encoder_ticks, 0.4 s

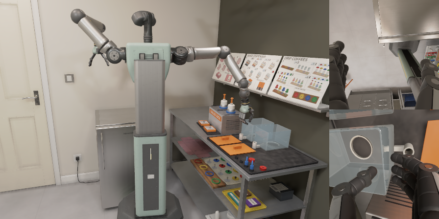R joints -46 102 -76 83 33 0 2, -11 -775 153, 4 -24 -97, -17 95 -24, 24, tips 0 -22 145, 23 20 147, 0 20 147, -23 20 147. L joints 0 137 9 121 -69 43 -137, 392 399 564, 0 0 -100, 0 -100 0, 126, tips 0 76 145, 23 -74 147, 0 -74 147, -23 -74 147. Torso joints 937. Base. Camera -1637 84 728, 96 -12 -27, -12 -99 1
1526,3207,1183,2993,2423,2048,2073,24,0,-22,145,23,20,147,0,20,147,-23,20,147,2052,3601,2155,3420,1268,2541,490,126,0,76,145,23,-74,147,0,-74,147,-23,-74,147,937,0,0,2048

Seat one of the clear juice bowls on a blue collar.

1550,3132,1239,2928,2347,2060,2037,24,0,-22,144,23,20,147,0,21,147,-23,20,147,2051,3601,2155,3419,1269,2541,490,126,0,76,145,23,-74,147,0,-74,147,-23,-74,147,937,0,0,2048
